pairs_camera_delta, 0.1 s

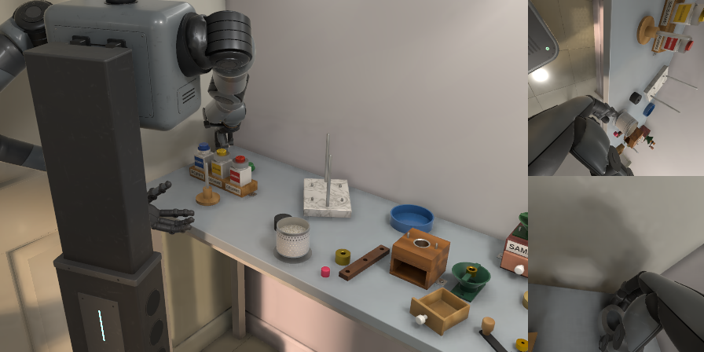R -144 -80 1953, -1 90 44, -28 -43 86, 46, tips 17 12 124, 26 73 125, 6 75 124, -13 40 67. L -214 64 1385, 93 -26 -27, -37 -70 -61, 96, tips 17 13 122, 29 -106 123, 6 -107 125, -18 -107 121. Base. Camera 818, 0 -90 -45

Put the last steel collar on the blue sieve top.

R: position x=-1 y=+2 z=-1 rotation rx=-0.1 ry=+0.0 rz=+0.0 grip=-18 thumb thumb_x=+1 thumb_y=+18 thumb_z=-2 index index_x=+0 index_y=-5 index_z=-1 middle middle_x=+0 middle_y=-8 middle_z=-1 ring ring_x=+0 ring_y=+0 ring_z=-3 | L: position x=+0 y=+0 z=+0
